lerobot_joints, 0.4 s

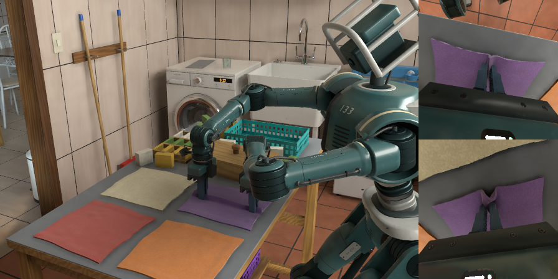R joints 87 21 -101 77 -90 78 85, 523 -87 16, 0 0 -100, -47 -88 0, 8. L joints 81 16 -96 107 -101 84 -116, 360 -3 16, 0 0 -100, 46 89 0, 7. Torso joints 351. Base. Camera 448 1191 693, 4 -94 -35, -100 -4 -1
{"right_j1.pos": 87.2, "right_j2.pos": 20.6, "right_j3.pos": -101.1, "right_j4.pos": 77.2, "right_j5.pos": -90.1, "right_j6.pos": 77.8, "right_j7.pos": 84.7, "right_grip.pos": 7, "left_j1.pos": 81.2, "left_j2.pos": 15.9, "left_j3.pos": -96.2, "left_j4.pos": 106.6, "left_j5.pos": -100.6, "left_j6.pos": 84.2, "left_j7.pos": -115.6, "left_grip.pos": 7, "t1.pos": 350.7, "forward.pos": 0.0, "left.pos": 0.0, "turn_left.pos": 0.0}

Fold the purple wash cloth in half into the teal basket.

{"right_j1.pos": 88.6, "right_j2.pos": 21.0, "right_j3.pos": -100.4, "right_j4.pos": 78.0, "right_j5.pos": -89.1, "right_j6.pos": 79.3, "right_j7.pos": 84.9, "right_grip.pos": 7, "left_j1.pos": 82.5, "left_j2.pos": 16.2, "left_j3.pos": -95.0, "left_j4.pos": 107.5, "left_j5.pos": -98.9, "left_j6.pos": 85.5, "left_j7.pos": -115.3, "left_grip.pos": 7, "t1.pos": 350.5, "forward.pos": 0.0, "left.pos": 0.0, "turn_left.pos": 0.0}
